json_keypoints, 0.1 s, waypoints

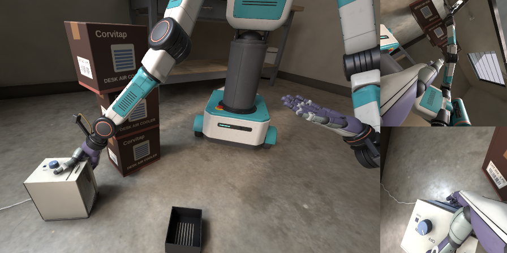R 583 -529 131, 81 -36 -46, -58 -40 -71, 93, tips 15 -21 116, 22 115 112, 4 117 116, -13 117 112, -28 112 90. L 420 187 456, 4 -35 93, 33 89 32, 27, tips 56 -104 74, 27 -141 92, 5 -150 97, -17 -142 92, -40 -121 80. Camera 919 -44 575, -85 -19 -49, -24 97 5
{"right": {"points": [486.1, -485.5, 186.5, 616.3, -506.0, 171.0, 550.4, -551.8, 91.2], "thumb": [14.6, -21.3, 115.8], "index": [21.5, 115.3, 112.4], "middle": [3.6, 116.5, 116.2], "ring": [-12.6, 117.1, 112.4], "little": [-28.1, 112.1, 90.5]}, "left": {"points": [414.5, 229.0, 344.1, 427.6, 207.4, 463.7, 412.0, 166.1, 448.9], "thumb": [55.7, -103.6, 74.4], "index": [26.9, -140.6, 91.6], "middle": [4.9, -149.7, 97.2], "ring": [-17.2, -141.7, 92.3], "little": [-40.0, -121.0, 80.2]}}

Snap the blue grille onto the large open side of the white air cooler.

{"right": {"points": [485.6, -485.6, 186.7, 615.8, -506.0, 171.2, 549.9, -551.9, 91.5], "thumb": [14.9, -22.1, 115.8], "index": [21.5, 115.5, 112.4], "middle": [3.6, 116.6, 116.2], "ring": [-12.5, 117.3, 112.3], "little": [-28.0, 112.3, 90.7]}, "left": {"points": [414.3, 228.3, 344.6, 427.4, 206.8, 464.3, 411.8, 165.3, 449.4], "thumb": [55.3, -103.7, 74.4], "index": [26.8, -140.6, 91.7], "middle": [4.7, -149.0, 97.8], "ring": [-17.1, -141.6, 92.4], "little": [-40.0, -120.5, 79.9]}}
